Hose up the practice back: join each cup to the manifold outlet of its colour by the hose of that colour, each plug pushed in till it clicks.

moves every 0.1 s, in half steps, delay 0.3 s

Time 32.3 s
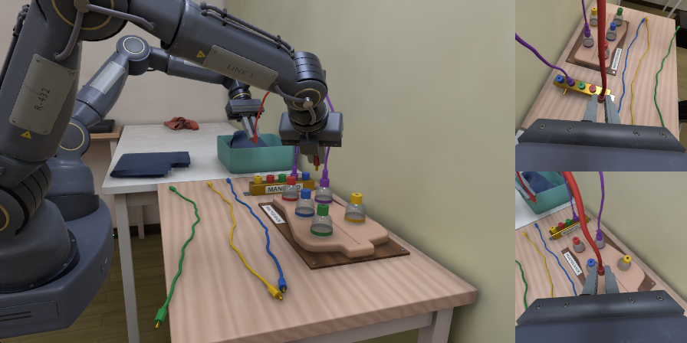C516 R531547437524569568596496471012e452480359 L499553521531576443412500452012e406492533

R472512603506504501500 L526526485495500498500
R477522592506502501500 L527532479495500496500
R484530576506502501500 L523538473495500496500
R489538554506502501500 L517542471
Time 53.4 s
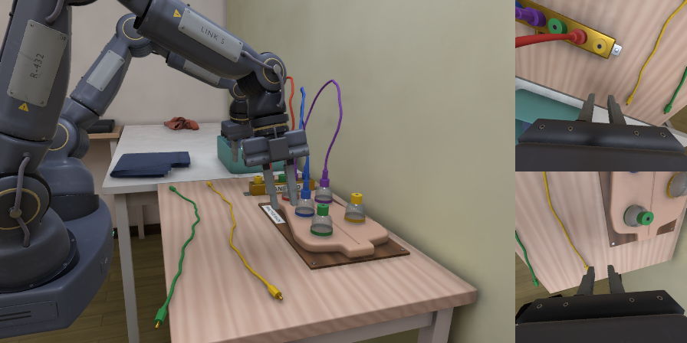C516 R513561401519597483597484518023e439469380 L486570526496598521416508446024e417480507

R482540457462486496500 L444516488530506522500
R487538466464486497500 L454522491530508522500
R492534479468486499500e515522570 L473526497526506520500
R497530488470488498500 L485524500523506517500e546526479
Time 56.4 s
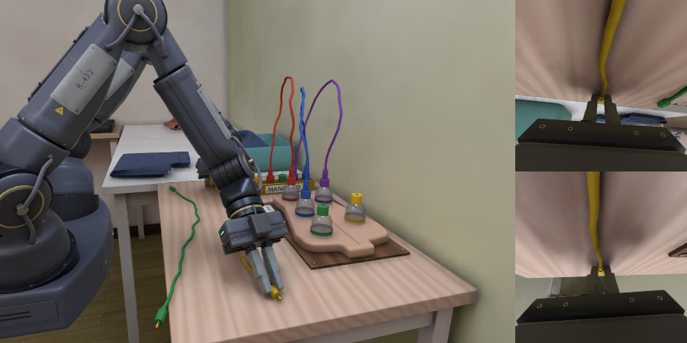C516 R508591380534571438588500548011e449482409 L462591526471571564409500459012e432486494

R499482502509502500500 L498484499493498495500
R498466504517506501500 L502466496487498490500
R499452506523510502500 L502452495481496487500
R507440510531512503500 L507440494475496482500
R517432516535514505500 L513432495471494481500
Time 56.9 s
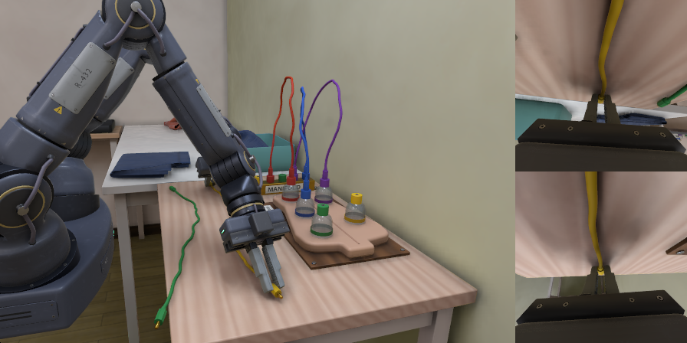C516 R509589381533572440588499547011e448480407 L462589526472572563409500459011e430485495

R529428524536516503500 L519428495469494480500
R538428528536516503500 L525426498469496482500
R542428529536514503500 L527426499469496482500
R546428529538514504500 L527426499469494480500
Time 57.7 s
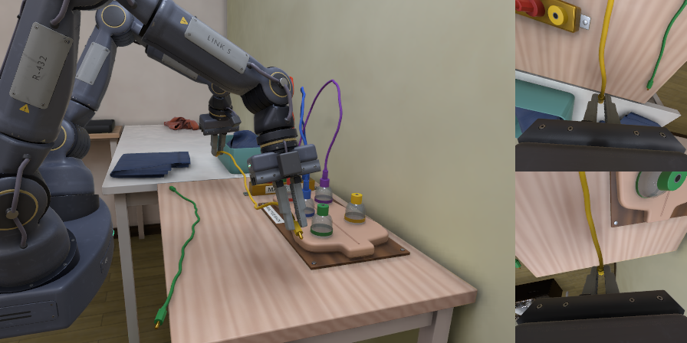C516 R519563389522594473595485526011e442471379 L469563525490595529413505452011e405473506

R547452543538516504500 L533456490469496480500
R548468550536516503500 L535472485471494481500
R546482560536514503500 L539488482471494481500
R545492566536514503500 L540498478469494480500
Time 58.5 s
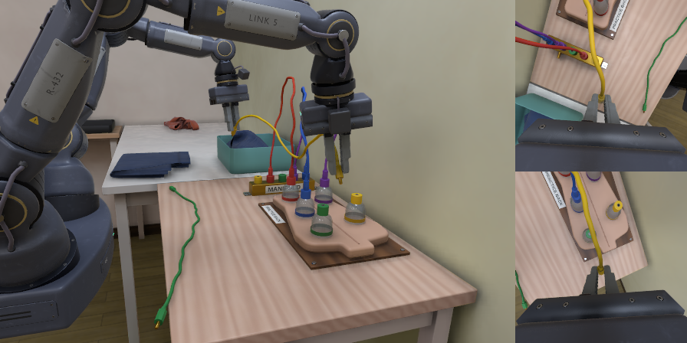C516 R537545405516597517599484499011e453478376 L482546521514599490418506444011e399473512

R548522574538516504500 L542550475469494480500
R541528575536514503500 L539558476469496480500
R528534569534514502500 L530558476471496481500
R516538562534514502500 L521550477473496482500
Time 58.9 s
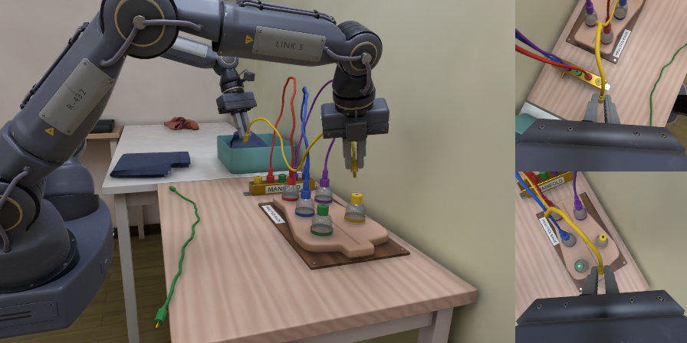C516 R548546420518590539598487485011e463486378 L491550516527592470420504440011e402477516

R505536548528512501500 L511540481479496484500
R500530535522508501500e512514499 L506532485483496488500
R497520521513504501500 L502522490490498493500
R498516510506502501500 L501514494
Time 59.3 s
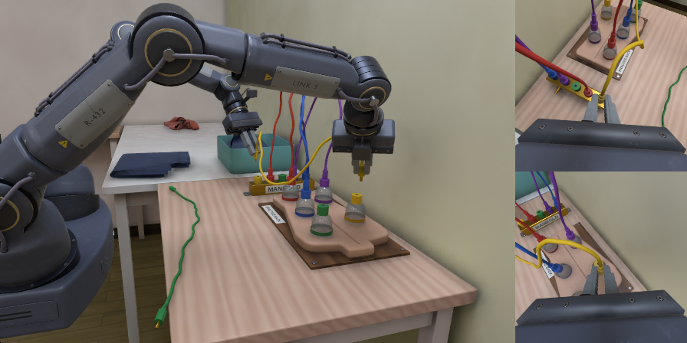C516 R556554436521577560596496471010e470494378 L499563511541577452423501436011e406484524

L499506497
L499502497500500500500
hold
L498498499
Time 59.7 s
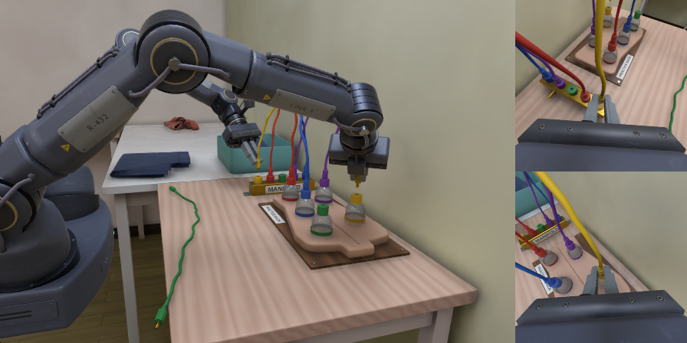C516 R557559442523570567594500467010e471496378 L501569509546570446424500435011e406488529

hold
hold
hold
hold
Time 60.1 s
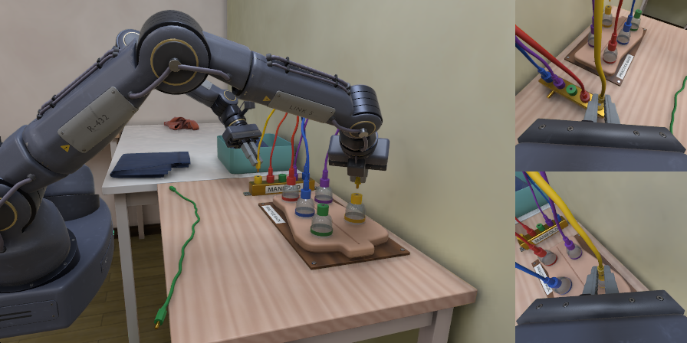C516 R557559442523570567594500467010e471496377 L501569509546570446424500435011e406488529

hold
hold
hold
hold
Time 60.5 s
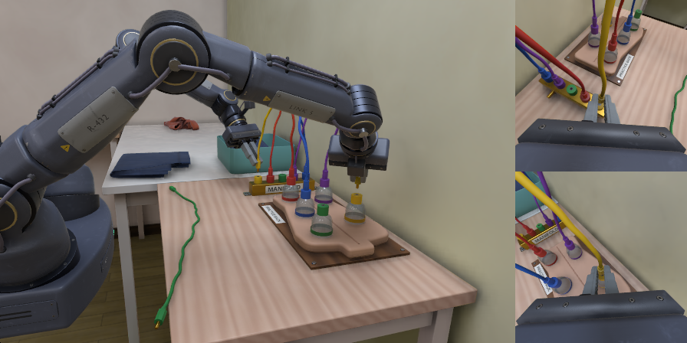C516 R557559442523570567594500467010e471496378 L501569509546570446424500435011e406488529

hold
hold
hold
hold
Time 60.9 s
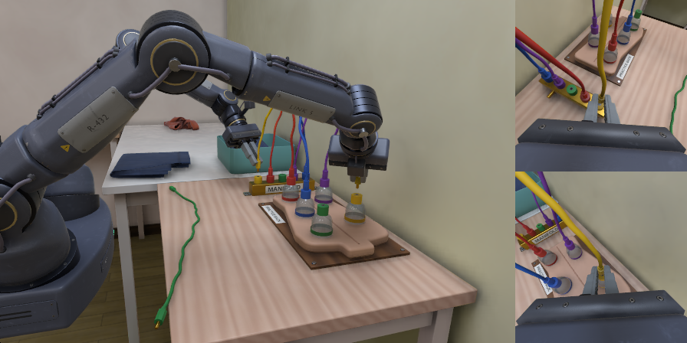C516 R557559442523570567594500467010e471496378 L501569509546570446424500435011e406488529

R497504501 L498502499
R499508502 L498508499
R499514502 L498514499
R500516500 L499518502
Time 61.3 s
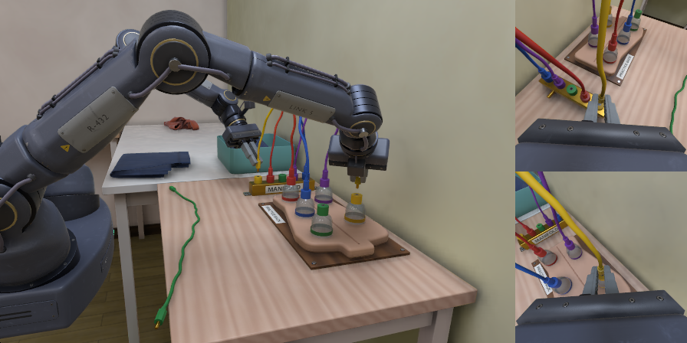C516 R557559442523570567594500467010e471496378 L501569509546570446424500435011e406488529

R497518501 L499518502
R497518501 L498518499
R498520499498500499500 L497520497502500501500
R498526499496500500500 L496526498
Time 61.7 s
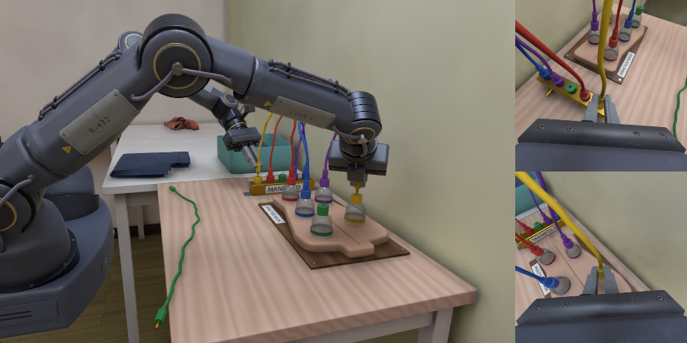C516 R557563442523570567594500467010e472497378 L501572509546570446424500435011e407490529

R498534499495500502500 L498532499503500503500
R498538499494500504500 L498538499504500506500
R498542499 L498542499
R498546499 L498544499
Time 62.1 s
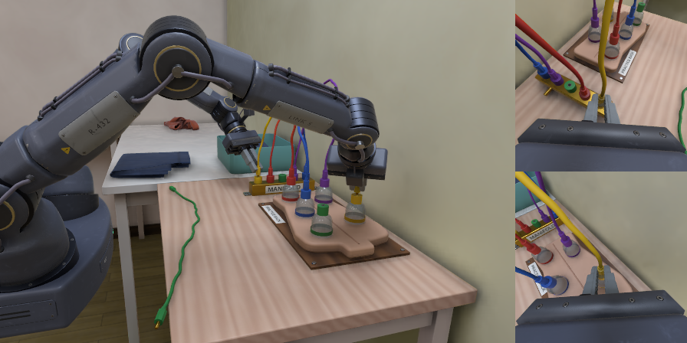C516 R557564442524570567594499467010e473498378 L501574509547570446424501435011e408491531

R498546499 L498540499
R498544499 L498536499
R498530499495500507500 L498522499502500505500
R498508499498500504500 L498508499501500503500
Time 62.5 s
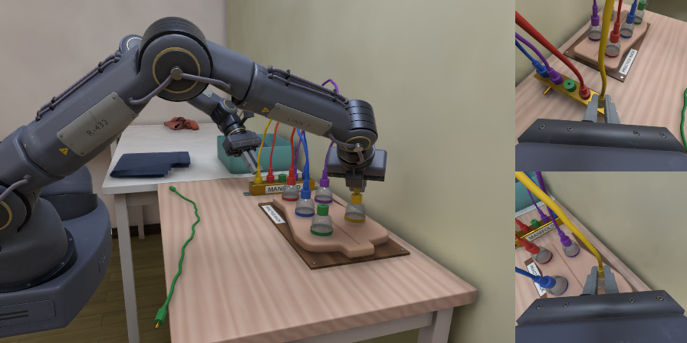C516 R557565442525569568594498467010e473499377 L501576509548570446424501435011e409492531

R498500499 L498502499
R498496499 L498496499
hold
R498494499
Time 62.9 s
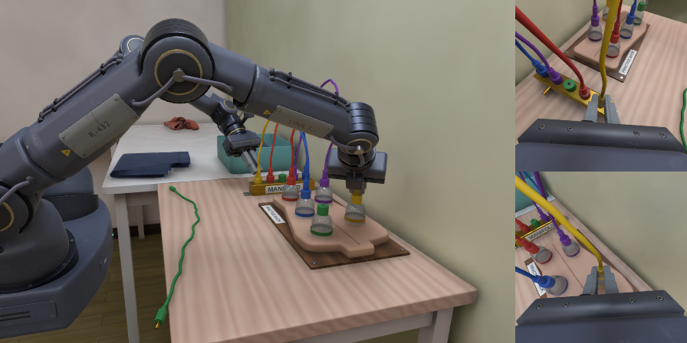C516 R557566442524569568594500467010e473499377 L501576509547569446424501435011e408492531

L498496499500500500500
hold
hold
R498500499 L498500499
R498504499503500499510 L498502499500500500510
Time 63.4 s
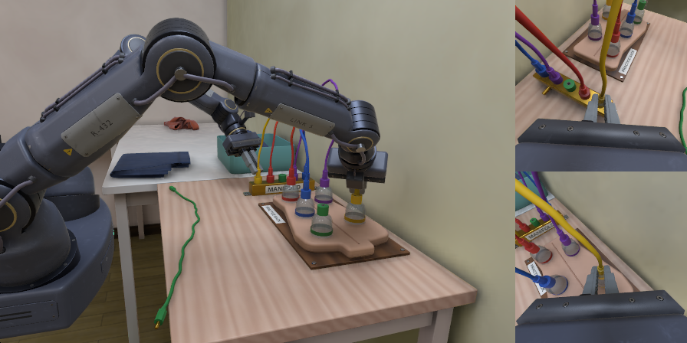C516 R557566442523571567594500467010e473498378 L501576509546570446424500435011e408492531

L498504499
R498504499500500500500
hold
hold
hold
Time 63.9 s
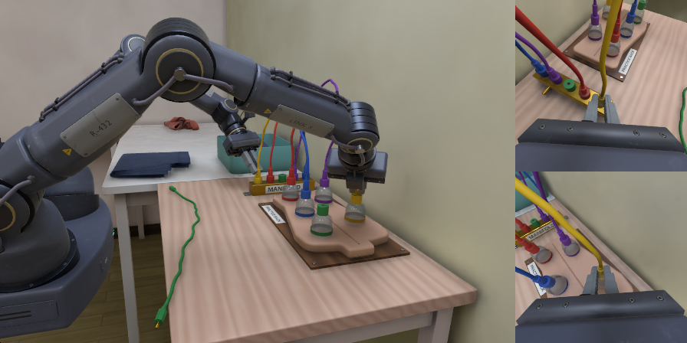C516 R557566442524570567594500467010e473498377 L501576509546570446424500435011e408492531

hold
R496496498 L496494498
R497492497 L496492498
R495490491496500500500 L494492504504500502500
R493492482492500499500 L488494512507500505500
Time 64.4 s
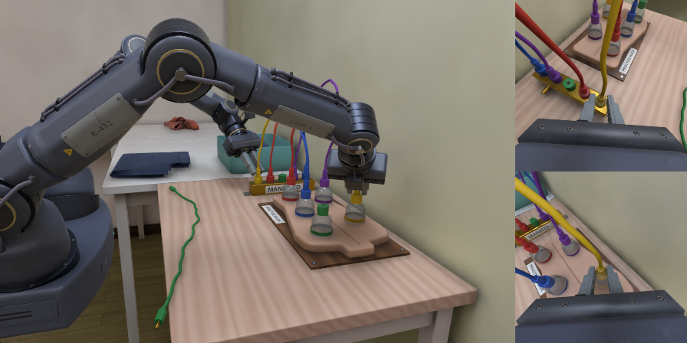C516 R557567442524570567594500467020e473498377 L501576509546570446424500435021e408492531

R484492467486500498500 L475492522513500510500
R473492453478502499503 L465492526518500514503
R454488440472502499500 L454492521524502519500
R438488433466504498500 L446492518528502521500
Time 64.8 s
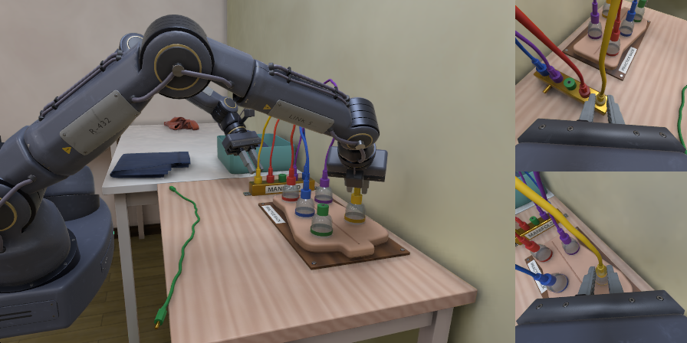C516 R556565441524572565594499467020e472497377 L500575510545572448424500435021e408490530

R422486428464504497500 L441490509530502522500
R415486430466504498500 L440492502529502524500
R408488426465502500500 L440492497529502524500
R406488426463502499500 L440490497529502524500
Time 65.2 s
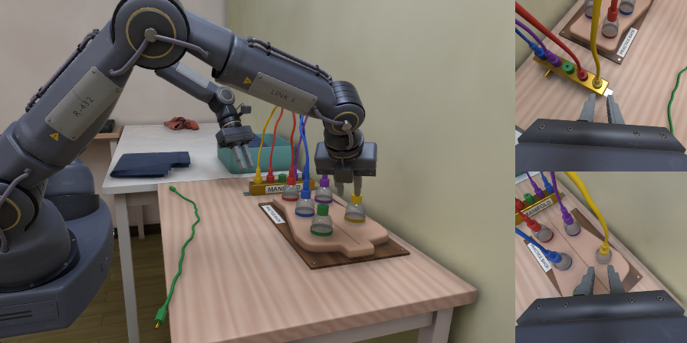C516 R548564429526583550594492466023e463486377 L491574515535585460424501436021e405483524

R405486428463502499500 L437490499529502524500
R407486428464504497500e416460493 L439490499529502524500
R407486428466504498500e418466488 L440492497529502524500
R404488429463504499500e422474479 L440490497529500524500
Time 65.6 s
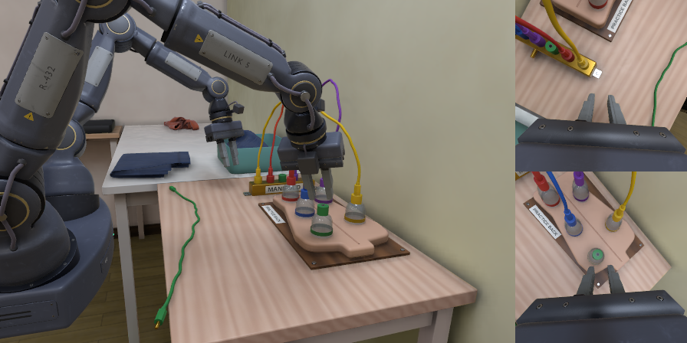C516 R530561415528592528593482467023e446473375 L479572515520595478423502437024e401476515

R405496432463504499500e434480471 L442492494529500524500
R406508435463502499500 L442498492529502524500
R406522436463502499500 L442502488529502524500
R408530442463504499500 L445506487529502524500
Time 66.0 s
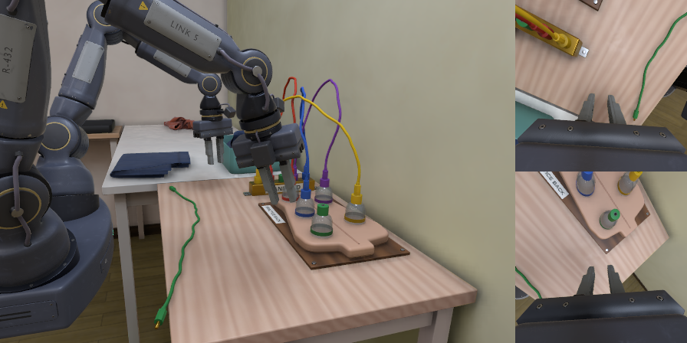C516 R511558401530595504592473471023e429466371 L467570515504600498422502438024e397472508

R403536442463504499500 L446506485529502524500
R406536445466504498500 L446508485529502524500
R404538445464504497500 L446506483529502524500
R404540445463504499500 L446508485529502524500
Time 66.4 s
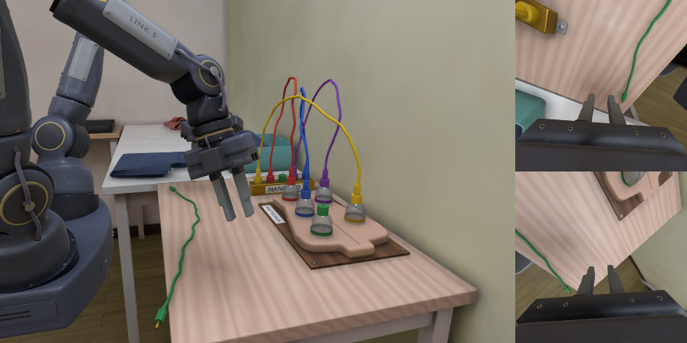C516 R492562388531593480591465477023e419464365 L455571514488597519421502439024e397469504

R413542450463504499500 L449512486529500524500
R427542457466504498500 L457518490529500524500
R447542468468502499500 L468526493525502522500
R464540478474502499500e531510632 L477528497521502518500
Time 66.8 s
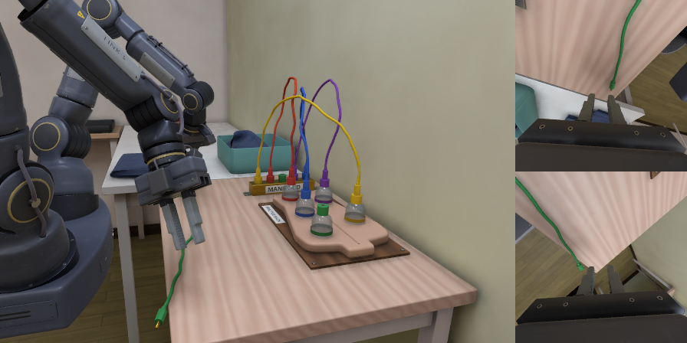C516 R472570377531585457590459484023e416464364 L445572510473588538420501441024e402469499

R481532489482502501500 L486526498516500514500
R492522494489502500500 L494518499512500507500
L498510499
R498504499
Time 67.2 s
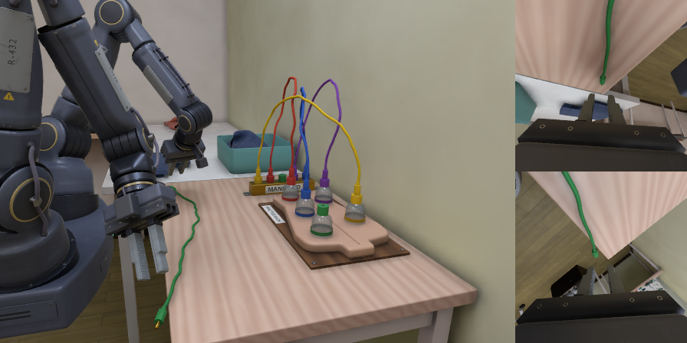C516 R461579370531572439589455493023e422464385 L438577509461575554419500441024e413473493

R497500501500500500500
hold
hold
hold
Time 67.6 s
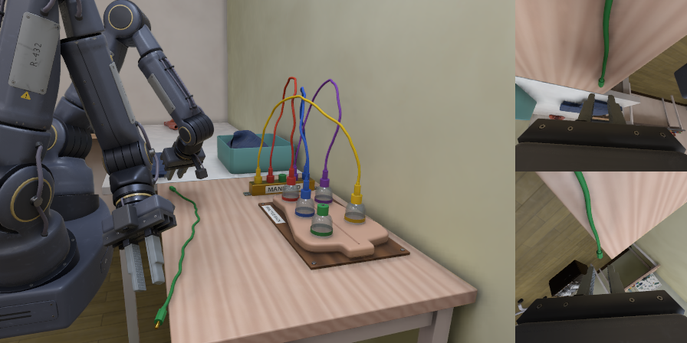C516 R460582369531569435589455494023e425466395 L437580509459571558419501441024e418475490

R502506496 L497506501
R504514495 L495516507
R510526491498502499500 L493530512
R515534487 L491538516
